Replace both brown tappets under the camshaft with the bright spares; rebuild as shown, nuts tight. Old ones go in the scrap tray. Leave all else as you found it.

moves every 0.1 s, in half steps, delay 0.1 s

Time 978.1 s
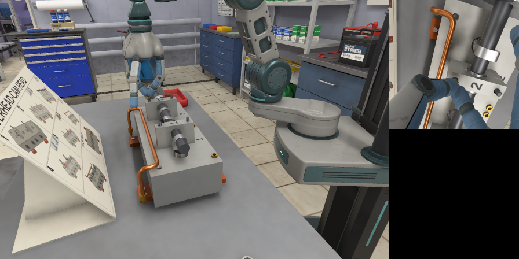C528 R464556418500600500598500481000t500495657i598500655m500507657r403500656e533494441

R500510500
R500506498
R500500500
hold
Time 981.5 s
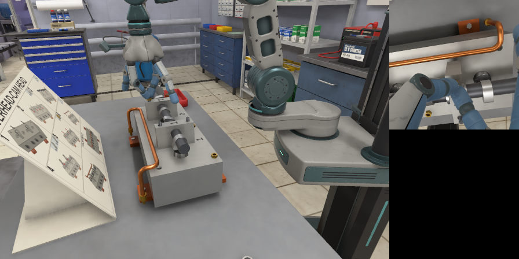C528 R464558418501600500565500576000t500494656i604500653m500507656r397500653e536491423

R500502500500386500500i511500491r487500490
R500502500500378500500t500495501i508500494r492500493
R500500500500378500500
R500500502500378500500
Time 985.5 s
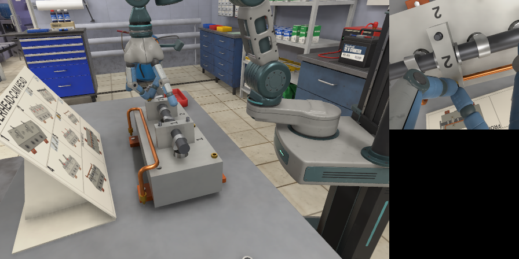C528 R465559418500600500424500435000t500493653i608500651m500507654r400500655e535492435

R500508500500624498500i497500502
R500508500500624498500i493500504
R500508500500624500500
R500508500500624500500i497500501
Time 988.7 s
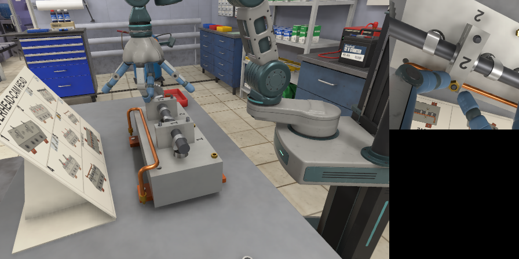C528 R465559418500600500505500400020t500481657i624500638m500519658r375500638e534493438

R500504500500378500500
R500504500500378502500t500504500m500494500
R500502500500378502500
R500500502500406500500t500505500
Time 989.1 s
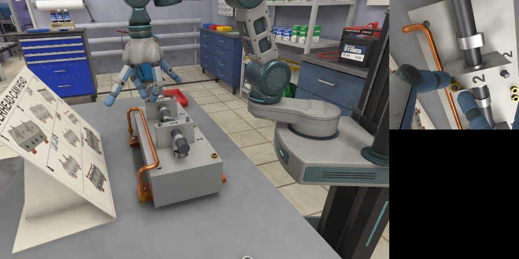C528 R464560418500600500582500442018t500481657i624500638m500519658r375500638e533494439

R500500500500454500500t500505500m500494499
Rt500505500m500499499
R500500500t500501500m500498499
Rt500512493i498500502m500479488r502500502
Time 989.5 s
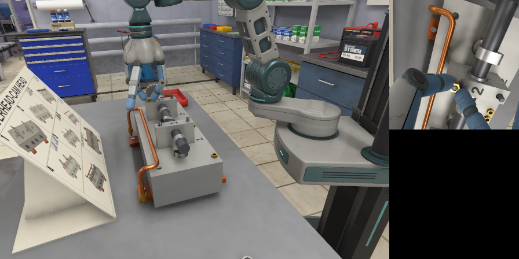C528 R465560418500600500598500482009t500486658i624500638m500514658r375500638e533494440

R500500500500508500500t500523483i495500505m500462472r505500505
R500502500500550500500t500531476i493500506m500453458r507500506
R498508500500596500500t500523482i493500506m500463467r507500506
R498508500500618500500t500524482i493500505m500463466r507500505e500500498
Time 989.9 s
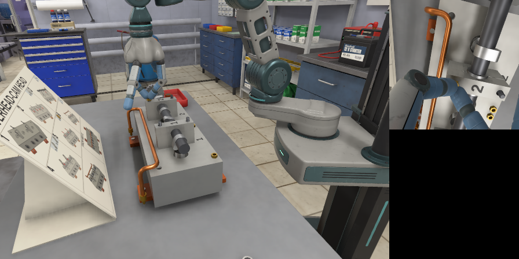C528 R465559418500600500595500468000t500493654i620500641m500506654r379500641e533494440

R498508500500622500500t500525481i493500505m500462465r507500505
R498508500500624498500i493500505m500462464r507500505
R500508500500624498500i493500505r507500505
R500508500500624500500t500497502i512500491m500500501r489500491
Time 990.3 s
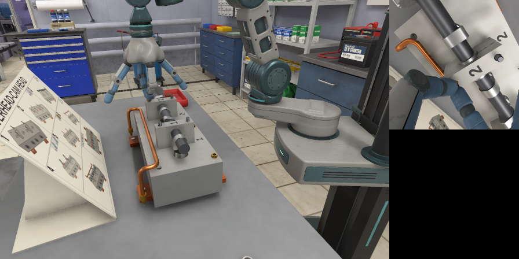C528 R465559418500600500536500407000t500493654i612500648m500506654r388500648e534493439

R500508500500624500500t500509494i509500493m500482488r491500493
R500508500500624498500t500520485i503500498m500467472r497500498
R500508500500622498500t500525480i495500504m500462463r507500505
R500508500500622498500i493500505m500462464r507500505
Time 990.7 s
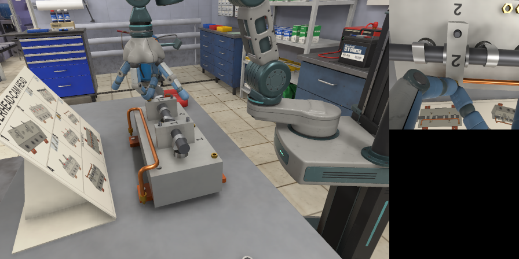C528 R464559418499600500449500414000t500492654i618500643m500506654r382500643e534492437

R500508500500624498500i495500504r507500505
R500508500500624500500i496500503r507500505
R500508500500622500500i494500504r507500505
R500508500500622500500i497500502r506500504
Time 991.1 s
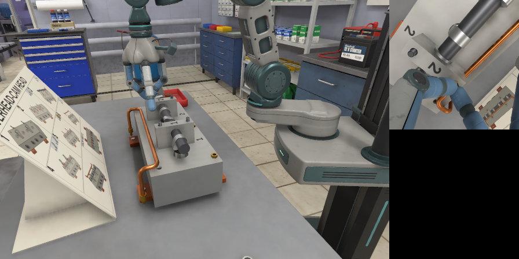C528 R464559418500600500401500486000t500492654i611500649m500506654r391500650e535492434

R500508498498624498500r503500501
R500508498498624500500i499500501r501500500
R500508498500622500500
R500508498500622500500r504500502
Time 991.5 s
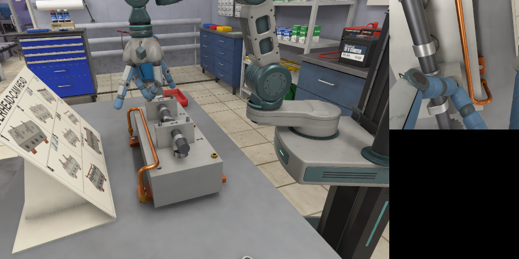C528 R465559419500600500427500568000t500492654i608500651m500506654r396500653e536491430

R498508498500624500500i501500499r505500503e499500488
R498508498498624500500
R498508498498622500500t500525481i502500498r503500501
R498504498500622500500t500517488i505500496m500472477r495500497
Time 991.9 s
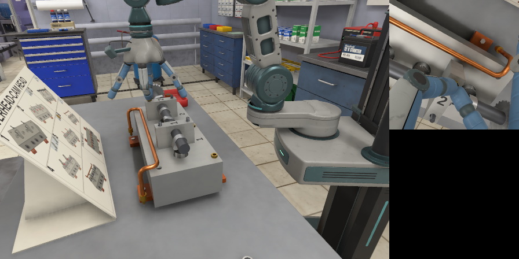C528 R465559418500600500508500600000t500492654i608500651m500506654r400500655e536491427

R498502498500606500500t500502498i510500493m500493494r486500492
R498500498500524500500t500490503i508500494m500511502r485500491
R498498500500434500500t500489504i512500490m500513504r486500490
R498496500500388500500m500513504r491500493
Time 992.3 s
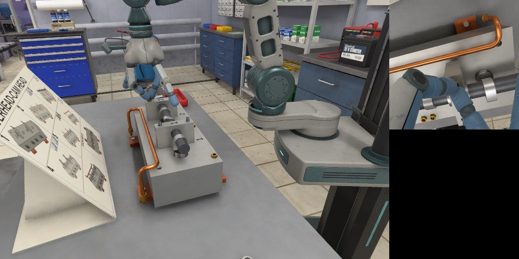C528 R465559418500600500563499578000t500491654i616500645m500507654r390500649e536491424

R500498500500380500500i505500495m500507502r493500495
R500500500500378500500i502500498r494500495
R500500500500378500500t500499500i501500499r495500495
R500500502498378500500r496500496
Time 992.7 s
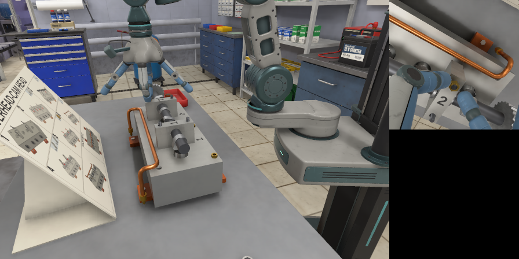C528 R464559418500600501483499599019t500481658i623500639m500519657r380500642e536491427

R500500500500378500500
R500500500500378500500
R500500500500378498500
R500500502500378498500
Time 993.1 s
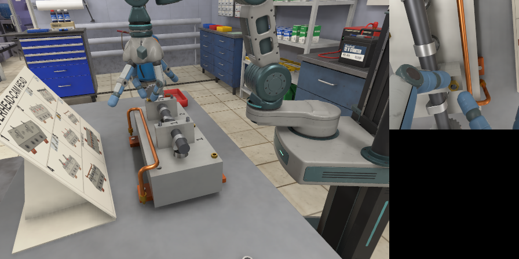C528 R464559418500600500418499557020t500480658i624500638m500520657r376500638e536491431

R500500500500380500500
R500500500500380500500
R500500500500378500500
R500500500500378500500
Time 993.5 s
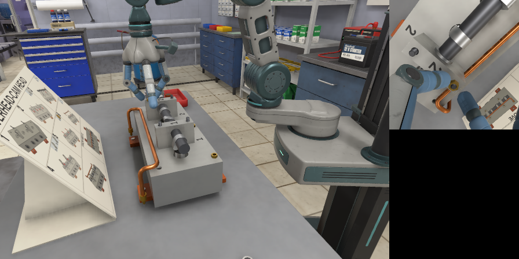C528 R465559418500600500408500462020t500480658i624500638m500520657r376500638e535492434

R500500500500380500500
R500500500500380500500
R500502500500378500500
R500500500500378500500
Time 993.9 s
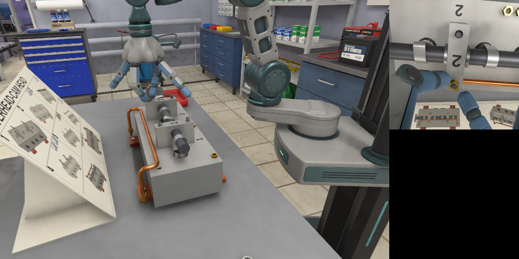C528 R464559418500600500472500404020t500480658i624500638m500520657r376500638e534492437

R500500500500378500500
R500502500500380500500
R500504500500380500500t500505500m500496500
R500504500500378502500
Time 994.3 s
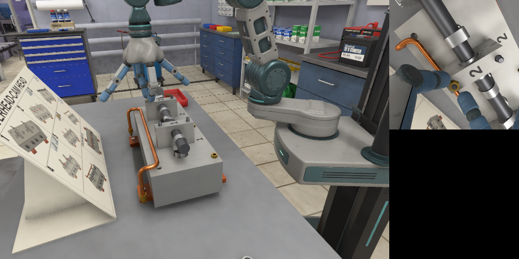C528 R464559418501600500558500418020t500480658i624500638m500520657r376500638e533493439

R500502500500386502500t500505500m500495500
R500500500500428500500t500505500m500495500
R500500500500474500500t500505500m500495500
Rt500501500m500499500
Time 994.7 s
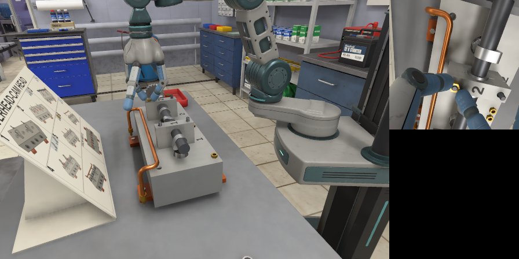C528 R464560418500600500598500480010t500486658i624500638m500515657r376500638e533494440

Rt500512492i497500503m500481488r502500501
Rt500520486i493500506m500471479r504500504
R500502500500528500500t500515491m500478486r506500506
R500506500500574500500t500508495i495500504m500485491r507500505
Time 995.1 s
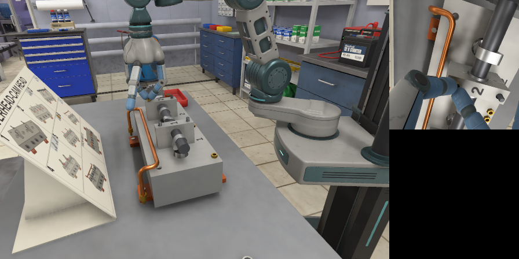C528 R464560418500600500598500482000t500492655i623500639m500509655r377500639e533494440

R500506500500610500500t500509495i495500504m500484490r505500504
R500506500500622500500t500510494i494500504m500483489r504500503e498500498
R500506500500624498500t500511494i495500504r506500504
R500506500500624498500t500512493i496500503m500481487
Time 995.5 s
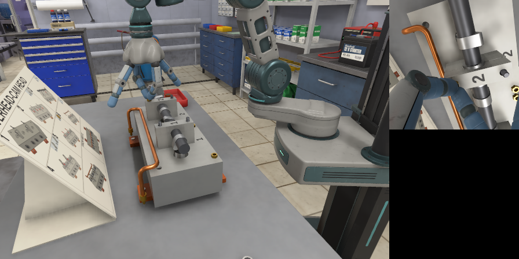C528 R465559418499600500565501424000t500493654i615500646m500507654r384500645e534493439

R500506500500624498500i496500503m500480487r505500503
R500506500500622500500t500513492i498500501m500479486r503500502
R500506500500622500500m500478485r502500502
R500506500500624500500t500514491i499500501m500477484r502500502
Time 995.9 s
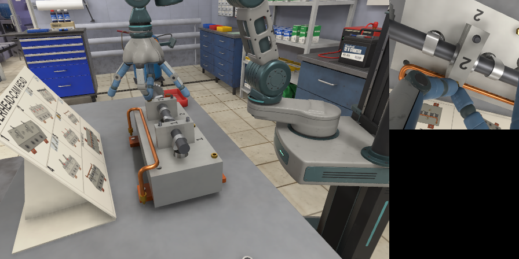C528 R465559418500600500481500402000t500493654i610500649m500507654r390500649e534493438

R500506500500624500500t500515490i497500502m500476483r502500501
R500506500500622500500t500516490m500475482r501500500
R498506498498622498500t500516489i500500499m500474481
R498506498498624498500t500517489i499500500m500474480r502500501
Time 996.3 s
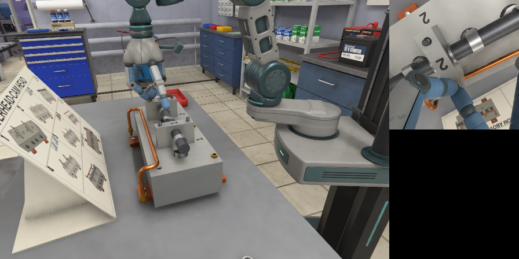C528 R465560418499600501417500444000t500493654i609500650m500507654r392500651e535492435

R498506498500624500500t500518488i498500501m500473479
R500506498500622500500t500518487i496500502m500472478r503500502
R498506500500622500500t500519487m500471477
R498506500500624500500t500520486i497500502m500470476r502500501
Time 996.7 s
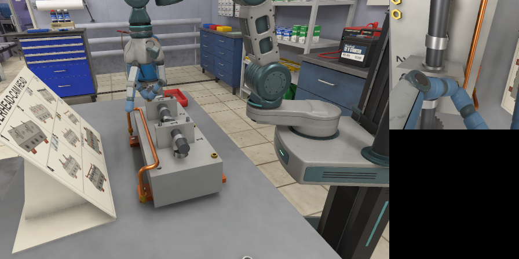C528 R465560418500600500408500540000t500493654i606500651m500507654r394500651e535491432

R498506500500624500500m500469475r502500501
R498506500500624500500t500521485i498500501m500469474r502500501
R498506500500624500500t500522484i498500501m500468472r502500501
R498506500500624502500e503498488
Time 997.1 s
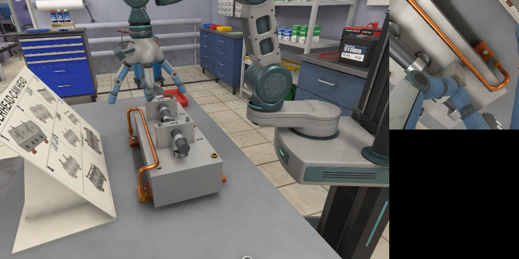C528 R465560418500600500474500597000t500493654i603500653m500507654r396500653e536491428

R498504500500622502500t500519486i501500499m500470475r499500500
R498502500500622500500t500507494i510500494m500485489r490500494
R498498500500570500500t500493501i515500491m500505500r486500491
R498496500500476500500t500488503i519500487m500512503r483500487
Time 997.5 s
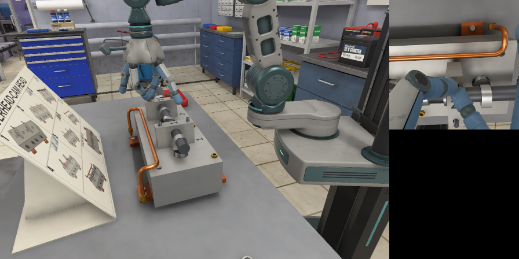C528 R465560418500600500559500581000t500493654i604500652m500507654r395500652e536491425

R500494500500406502500t500486505i514500489m500514505r487500490
R500498500500380500500t500492503m500511504r491500493
R500500500500376500500t500498501m500504502
R500500500500378500500
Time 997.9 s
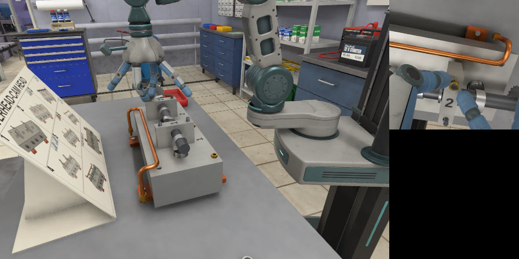C528 R465559418500600500517500599020t500480658i623500639m500519657r377500639e536491427

R500500500500378500500m500499500
R500500500500378500500
R500500500500378500500
R500500500500380500500
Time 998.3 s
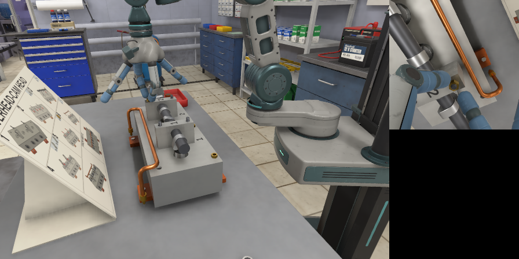C528 R464559418500600500433500574020t500480658i624500638m500520658r376500638e536491430

R500500500500380500500
R500500500500378500500
R500500502500378500500
R500500500502378500500
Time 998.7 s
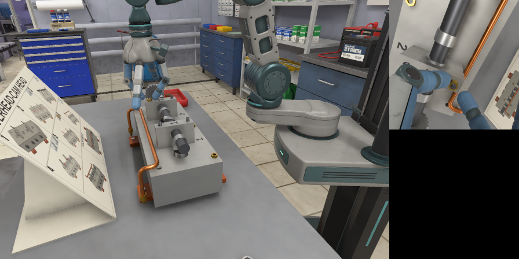C528 R464559418500600500400500494020t500480658i624500638m500519658r376500638e535491434

R500500500502380500500
R500500500500380500500e495506518
R500500500500378500500
R500500502500378500500
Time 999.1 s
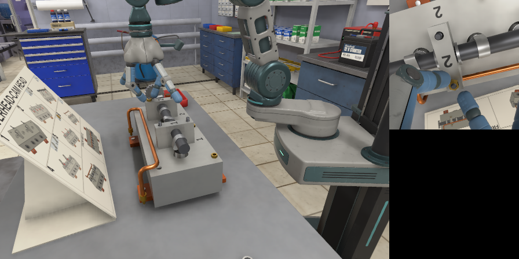C528 R464559418500600500433500425020t500480658i624500638m500519658r376500638e534492437

R500500498500380500500
R500500500500380500500
R500502502500378500500
R500504500500378500500
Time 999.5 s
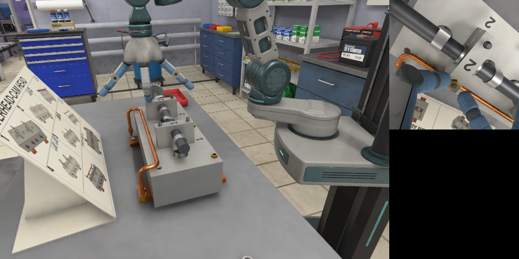C528 R464559418500600500527500404020t500480658i624500638m500519658r376500638e534493439

R500504500500380500500t500505500m500494500
R500502500500380502500
R500500500500406502500t500506500m500494500
R500500500500452500500t500506500m500494500
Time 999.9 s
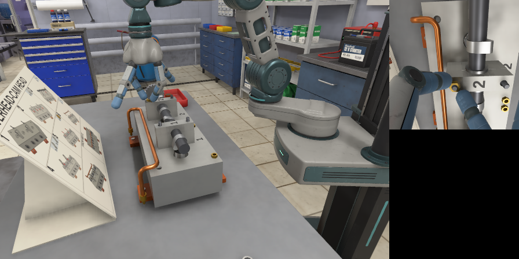C528 R464560418500600500592500461013t500484658i624500638m500516658r376500638e533494441

Rt500506500m500494500
Rt500501499m500497498
Rt500505496i499500501m500490494r501500501
R500502500500510500500t500508496i498500502m500487493r502500502
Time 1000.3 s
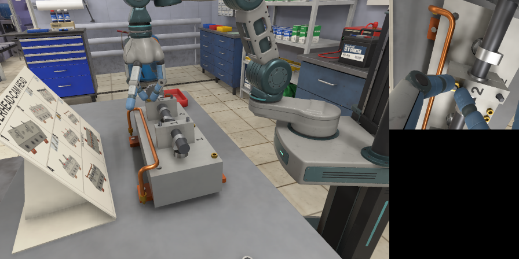C528 R464559418500600500598500482006t500488658i624500638m500513659r376500638e533494441

R500504500500550500500m500489495r503500502
R500508500500594500500t500504499i498500502r502500502
R500508500500618500500t500503499i498500502m500493497r503500502
R500508500500624500500t500504498m500492496r505500504
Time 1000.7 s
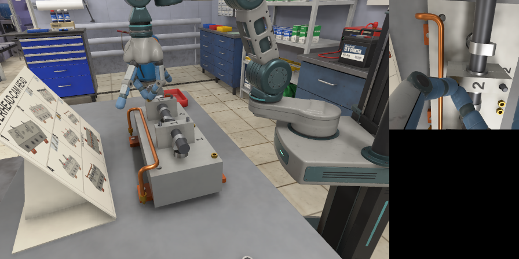C528 R465559418500600500587500450000t500493656i622500640m500507656r378500640e533494440

R500508500500624498500t500505498i498500501m500491496
R500508500500624498500t500505497i498500501m500490494r504500503
R500508500500624498500t500506497i498500502m500489494r503500502
R500510500500624498500t500507496i495500504m500487493r502500502e498500494
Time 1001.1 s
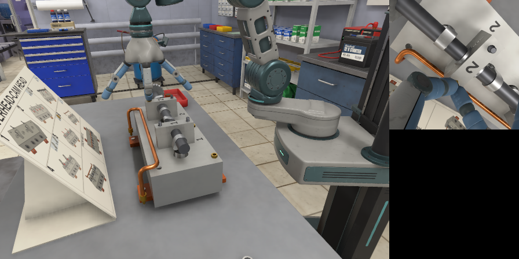C528 R465559418499600500515500401000t500493656i619500642m500507656r383500644e534493438

R500508500500624498500e498500494
R500508500500624498500t500509495m500485491r502500502e500498492
R500510500500624498500i497500502m500484490r502500501
R500510500500622500500t500510494m500483489r501500500
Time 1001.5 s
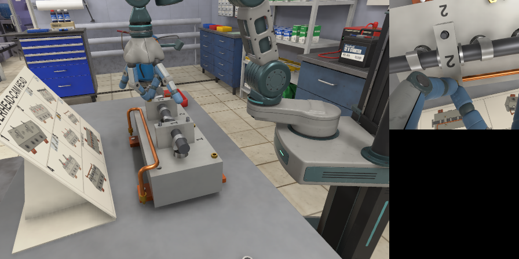C528 R464559418500600500432500427000t500493656i615500646m500506656r385500646e534492437

R500510500500622500500
R500510500500624498500t500512493i498500501m500481487r502500501
R500508500500624498500
R500508498500624498500t500513492i498500502m500479486r503500502
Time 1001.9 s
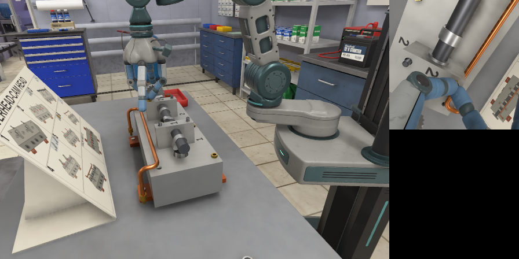C528 R465559418500600500400499507000t500493656i613500647m500506656r387500646e535492434

R500508498500624500500t500514492i498500502m500478485
R500508498500624500500t500515491m500477484r502500502
R498508498500622500500i499500500m500476483r502500502
R498508500500622500500t500516490m500475482r502500502
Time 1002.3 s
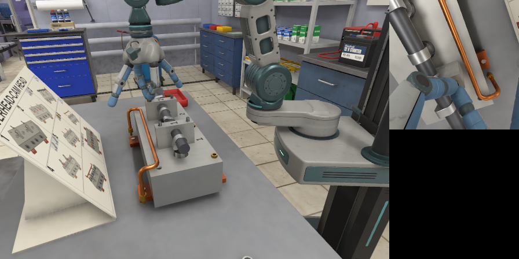C528 R465559418500600500444500583000t500493656i611500649m500506656r389500648e536491430

R498508500500624500500t500517489i499500500m500474481r502500501
R498508500500624500500i498500501e501500488
R498506500500624500500t500510493i502500499m500482487r497500498
R498502500500608500500t500497499i509500494m500499497r489500492
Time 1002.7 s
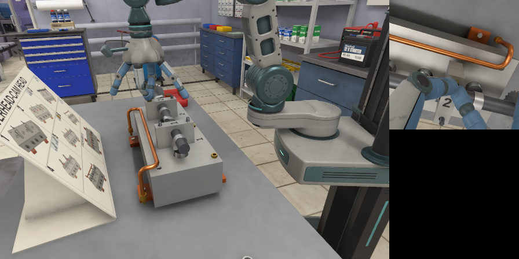C528 R465559418500600500529499596000t500493656i609500649m500507656r391500650e536491426

R498500500500526502500t500489502i514500489m500511501r486500490
R500498500500438502500t500487503m500513502r488500490
R500498500500394500500i507500494m500514503
R500498500500384500500m500507501
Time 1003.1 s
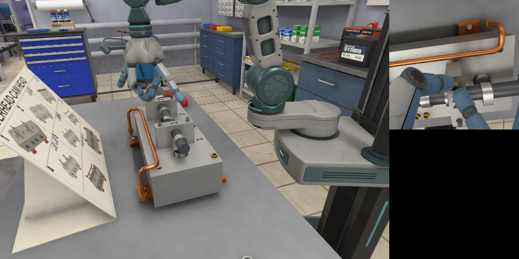C528 R464559418500600500549500587011t500484657i621500641m500514656r379500641e536491425

R500500500500382500500t500499500m500502500
R500500500500382500500t500501500m500499500
R500500500500382498500
R500500500500384498500
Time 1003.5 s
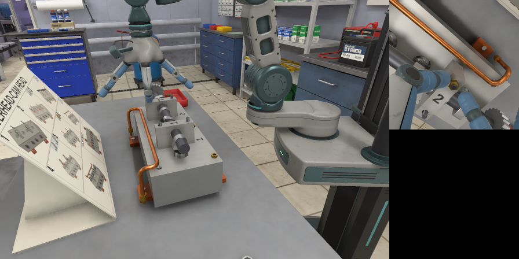C528 R464559418500600500466500594021t500480658i624500638m500520657r376500638e536491429

R500500500500384500500
R500500500500384500500
R500500500500384500500
R500500500500384500500
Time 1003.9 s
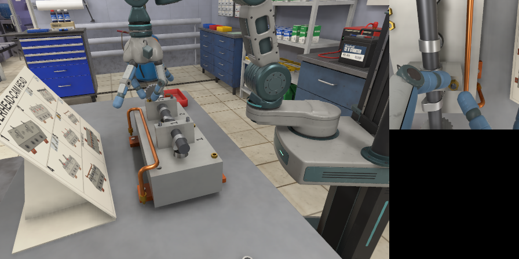C528 R464559418500600500406500535020t500481658i624500638m500520658r376500638e535491432

R500500500500384500500e495504520
R500500500500382500500
R500500502500382500500
R500500500500384500500
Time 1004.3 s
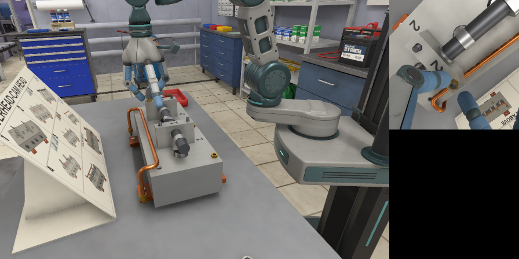C528 R464559418500600500412500452020t500481658i624500638m500520658r376500638e534492436

R500502500500384500500
R500502500500384500500
R500500500500384500500
R500500500500392500500
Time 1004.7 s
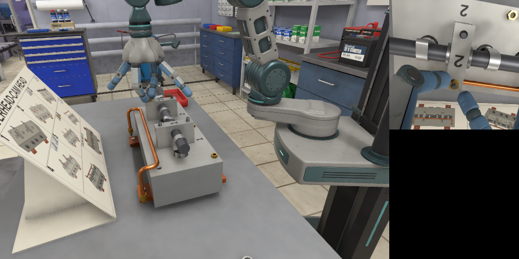C528 R464559418500600500479500402020t500481658i624500638m500520658r376500638e534493438

R500506500500432500500
R500510500500474500500
hold
hold
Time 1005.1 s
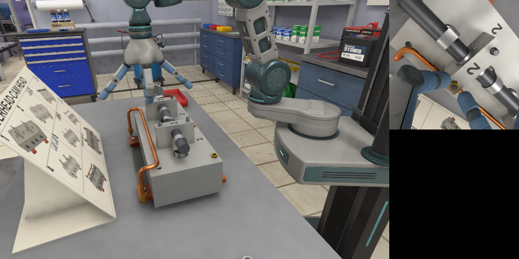C528 R464560418500600500531500405020t500481658i624500638m500520658r376500638e533493439

hold
Rt500506500m500495500
hold
Rt500506500m500495500
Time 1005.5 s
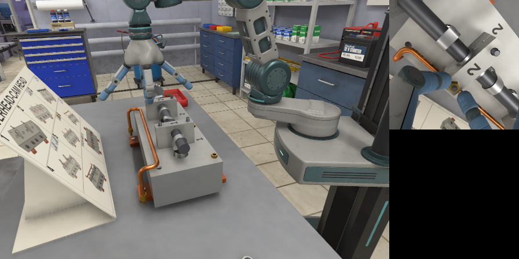C528 R464561418500600500531500405015t500484658i624500638m500518658r376500638e533493439

Rt500501500m500494500
Rt500502499m500499500
Rt500515492i497500503m500481489r502500501
Rt500527482i493500506m500465473r505500504
Rt500534474m500455458r507500506
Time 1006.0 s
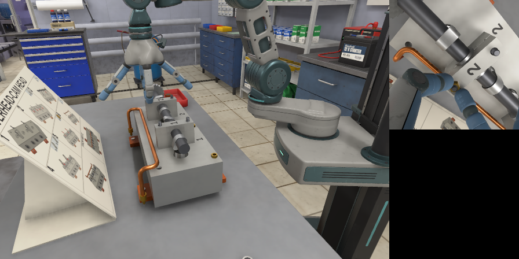C528 R464560418500600500531500405008t500487658i624500639m500514658r376500638e533493439

Rt500524481i493500505m500465468r507500505
Rt500525481i493500505m500464467r507500505
Rt500525480i493500505m500463466r507500505
Rt500526479i493500505m500463465r507500505
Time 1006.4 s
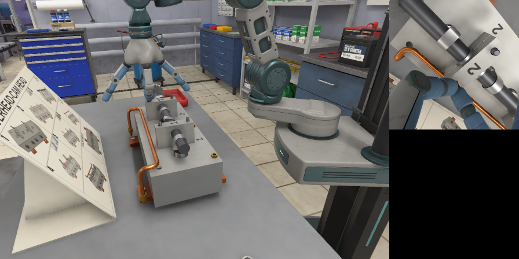C528 R464560418500600500531500405000t500493655i616500645m500507654r383500644e533493439

Ri493500505r507500505
R502506500500506500500i493500504r507500504
R502506500500530500500i493500504r507500504
R502506500500558500500i493500504r508500504
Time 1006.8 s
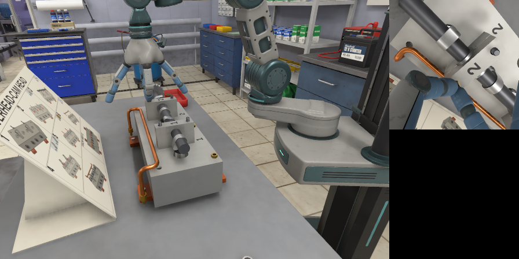C528 R464560418500600500530500405000t500493655i607500651m500508654r392500650e534493439

R500506500500572500500i493500503
R500506500500576498500r505500503
R500506498500576498500
R500506498500576498500
